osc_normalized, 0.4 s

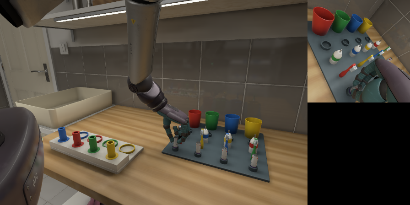R 524 198 51, 0 0 -100, 89 -46 0, 6, tips 16 34 124, 21 55 125, 3 55 125, -10 40 66, -21 39 60. Base. Camera 196 -241 351, 46 84 -29, 87 -49 -3

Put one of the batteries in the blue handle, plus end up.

[-0.020, 0.009, 0.179, 0.000, 0.000, 0.000, 1.00, 0.000, 0.000, 0.000, 0.000, 0.000, 0.000, 0.000, 0.000, 0.000, 0.000, 0.000, 0.000, 0.000, 0.000, 0.000, 0.000, 0.000, 0.000]
